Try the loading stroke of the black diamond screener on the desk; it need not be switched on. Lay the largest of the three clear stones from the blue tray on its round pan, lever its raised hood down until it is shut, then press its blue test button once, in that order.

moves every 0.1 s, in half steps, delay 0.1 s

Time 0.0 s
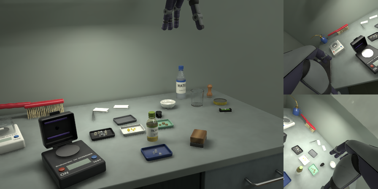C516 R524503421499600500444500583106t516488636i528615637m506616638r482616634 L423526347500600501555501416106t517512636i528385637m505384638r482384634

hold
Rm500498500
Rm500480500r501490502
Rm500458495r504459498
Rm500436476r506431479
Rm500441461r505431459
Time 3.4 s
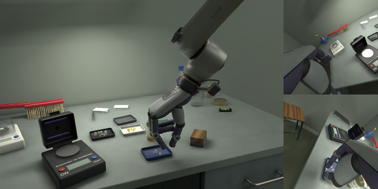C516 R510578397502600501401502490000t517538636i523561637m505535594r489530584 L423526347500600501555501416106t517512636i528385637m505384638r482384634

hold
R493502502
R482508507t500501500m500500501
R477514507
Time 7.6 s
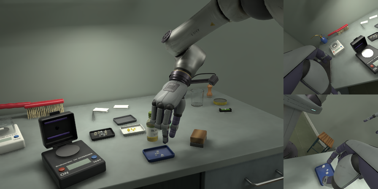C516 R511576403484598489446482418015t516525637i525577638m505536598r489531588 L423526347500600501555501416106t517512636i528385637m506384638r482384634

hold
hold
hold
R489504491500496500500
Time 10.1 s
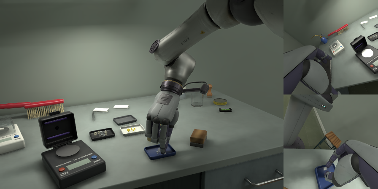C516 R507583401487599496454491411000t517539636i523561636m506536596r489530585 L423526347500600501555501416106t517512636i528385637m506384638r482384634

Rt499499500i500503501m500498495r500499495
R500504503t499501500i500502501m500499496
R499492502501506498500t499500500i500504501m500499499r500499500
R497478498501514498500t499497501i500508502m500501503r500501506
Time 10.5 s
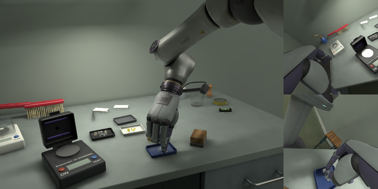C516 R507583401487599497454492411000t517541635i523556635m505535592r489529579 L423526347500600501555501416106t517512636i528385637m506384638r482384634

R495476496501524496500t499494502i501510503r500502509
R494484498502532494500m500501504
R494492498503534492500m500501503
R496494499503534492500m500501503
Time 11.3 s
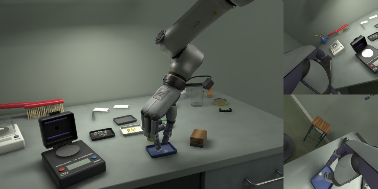C516 R506579401498600504419501441000t517535637i524567638m506536598r489530588 L423526347500600501555501416106t517512636i528385637m505384638r482384634

R496500499503534492500
R496502499503534492500
R497500500503536492500
R497500500502536494500
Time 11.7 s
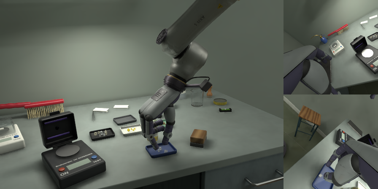C516 R505579401504600505408506461000t517535637i524567638m505536598r489530588 L423526347500600501555501416106t517512636i528385637m506384638r482384634

R497500500502534494500
R497502500503534492500
R497502500505534491500
R499500502503532492500
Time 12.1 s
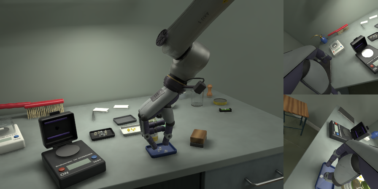C516 R505580401511599505401511487000t517535637i524567638m506537599r489530588 L423526347500600501555501416106t517512636i528385637m506384638r482384634

R497498500501520496500
hold
R500502500
hold
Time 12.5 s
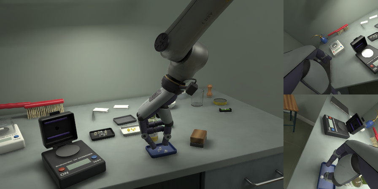C516 R505580401515599504401515502000t517535637i524567638m506537599r489530588 L423526347500600501555501416106t517512636i528385637m506384638r482384634

hold
hold
R506506499498492503500
R508512499496484505500
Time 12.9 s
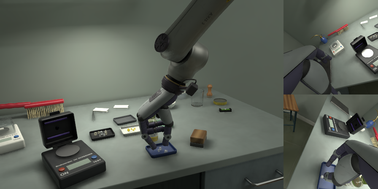C516 R505580401515599504401515501000t517535637i524567638m506537599r489530588 L423526347500600501555501416106t517512636i528385637m506384638r482384634

R506514499498486503500
R500510500
R500510500
R500510500
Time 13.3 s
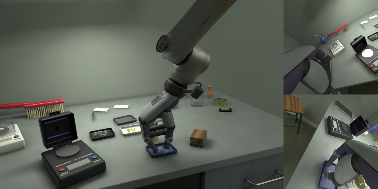C516 R506582401512599504401513493000t517535637i524567638m505537599r489530588 L423526347500600501555501416106t517512636i528385637m505384638r482384634

hold
hold
hold
R500502500499500502500
R500502500499500504500
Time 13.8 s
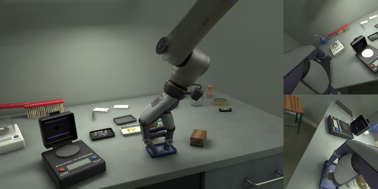C516 R506583401513599504401513493000t517535637i524567638m505537599r489530588 L423526347500600501555501416106t517512636i528385637m505384638r482384634

R500502500t499499499
R500502500499500502500
hold
hold
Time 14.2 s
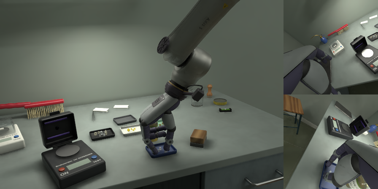C516 R506584401511599503401511493001t516535636i524567638m505537599r489530588 L423526347500600501555501416106t517512636i528385637m506384638r482384634

hold
R500500500500492500500
R499500502500484500500t501500501
R499502502500478500500
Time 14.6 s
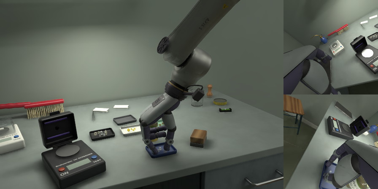C516 R506584401510599503401511489001t516534636i524567638m505537599r489530588 L423526347500600501555501416106t517512636i528385637m505384638r482384634

R499502502500476500500
R498500503500474500500t501501500
R498500503500476500500
R499500502500486500500t500501500
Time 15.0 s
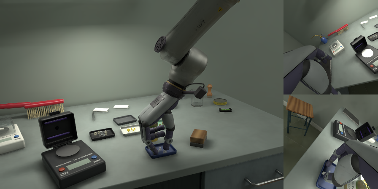C516 R505584401510599505404511473001t517534637i524567638m506537599r489530588 L423526347500600501555501416106t517512636i528385637m506384638r482384634

hold
hold
R506498502495504504500
R511498506492508507500
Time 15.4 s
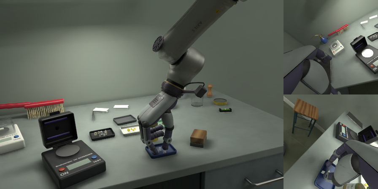C516 R505584401509599505406510468000t517535637i524567638m505537599r489530588 L423526347500600501555501416106t517512636i528385637m506384638r482384634

R515500507495516509500
R514500501497522510500
R512502497498524509500
R506502495499524507500
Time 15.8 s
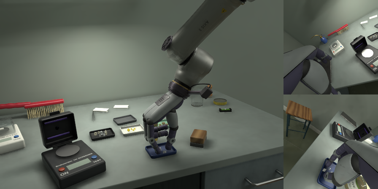C516 R508584402503600501403504478000t517535637i524567638m505537599r489530588 L423526347500600501555501416106t517512636i528385637m505384638r482384634

R504502495499516504500
R502500497
hold
hold
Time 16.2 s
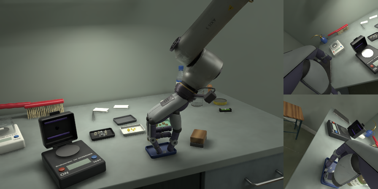C516 R508584401500600500401500489000t517535637i524567638m506537599r489530588 L423526347500600501555501416106t517512636i528385637m505384638r482384634

hold
R498502499500502500500t500506500i500494500
R498502499500504500500
R500502497502506501500t500506500i500493500
R501500498502506501500t499507499i499493499
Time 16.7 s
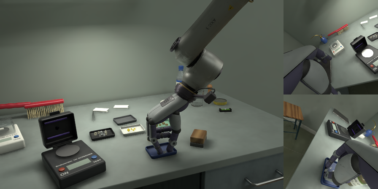C516 R508584401500600500400500491000t517538637i523563639m506537599r489530588 L423526347500600501555501416106t517512636i528385637m505384638r482384634

R501500498500506500500t499507499i499494499
Rt499503499i500498499
R500500500500502500500t499504499i500498500m500498497r500500498
Ri500499500m500498496r500500497
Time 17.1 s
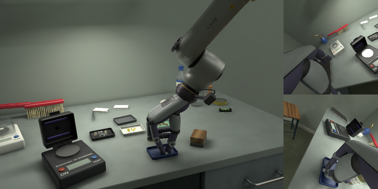C516 R508584401500600501400500495000t518541637i523556638m506537599r489530588 L423526347500600501555501416106t517512636i528385637m506384638r482384634

Rm500498496r500499497
Ri500499499m500498496r500499497
R500498500
R500490500t499499500i500504501m500498498r500501500
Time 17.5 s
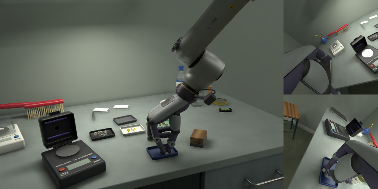C516 R508584401500600501400500495000t518542637i523555638m506537597r489530585 L423526347500600501555501416106t517512636i528385637m506384638r482384634

R502480501t499491500i501513502m500499500r500501503
R513476500501500498500t499486500i502518501m500500502r500501504
R524478498502500494500t499488500i502515500
R527488498
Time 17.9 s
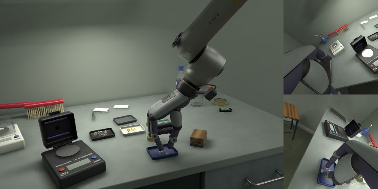C516 R510580401501600501400501495004t517532637i524569639m506536598r489530587 L423526347500600501555501416106t517512636i528385637m506384638r482384634

R524496498
R520502500
R513502500
hold
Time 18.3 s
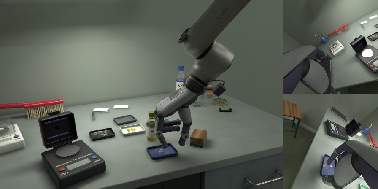C516 R515579401502600502400502495012t517528637i525575638m505536599r489530588 L423526347500600501555501416106t517512636i528385637m505384638r482384634

hold
hold
R503506500
R503512500
R500514500
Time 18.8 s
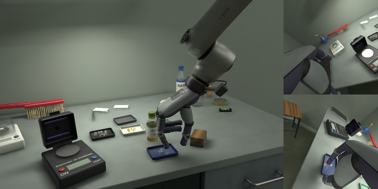C516 R516580400502600502400502495012t517528637i525575638m506536599r489530588 L423526347500600501555501416106t517512636i528385637m506384638r482384634

R500510500
R500508500
hold
R500502500
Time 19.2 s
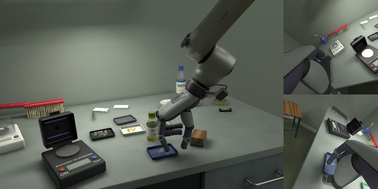C516 R516582400502600502400502495012t517528637i525574638m506536599r489531588 L423526347500600501555501416106t517512636i528385637m506384638r482384634

hold
hold
R499500502
Ri500501500
R498500503t500500499
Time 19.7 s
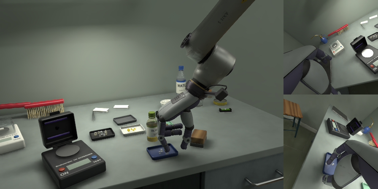C516 R516582401502600502400502495012t517528637i525574638m506536599r489530588 L423526347500600501555501416106t517512636i528385637m505384638r482384634

hold
R499502504
R497502508
R498502509
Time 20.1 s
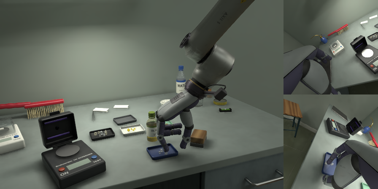C516 R515582401502600502400502495012t517528637i525575638m506536599r489530588 L423526347500600501555501416106t517512636i528385637m505384638r482384634

R498504509
R498506509
R497506508i500501500
R498504506
